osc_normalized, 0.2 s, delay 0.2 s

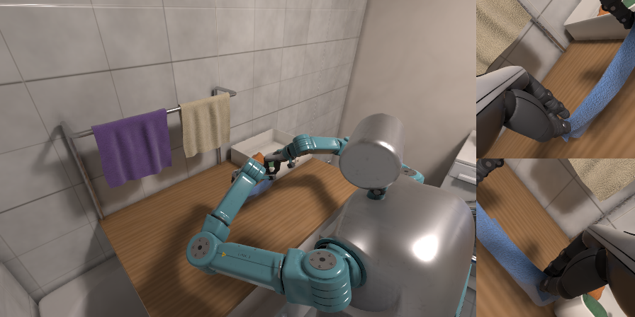R 568 -114 151, 13 1 -99, 97 22 13, 2, tips 15 33 126, 20 50 125, 5 50 126. L 569 70 152, 13 -2 -99, -94 30 -13, 2, tips 15 -33 125, 23 -49 125, 4 -51 125. Base. Camera 4 574 762, 64 -57 -51, -67 -74 -1

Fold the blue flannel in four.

[-0.139, 0.027, 0.102, 0.001, 0.002, 0.011, 1.00, 0.000, 0.000, 0.000, 0.000, 0.000, 0.000, 0.000, 0.000, 0.000, -0.141, 0.032, 0.106, -0.009, 0.016, 0.012, 1.00, 0.000, 0.000, 0.000, 0.000, 0.000, 0.000, 0.000, 0.000, 0.000, 0.000, 0.000, 0.000]
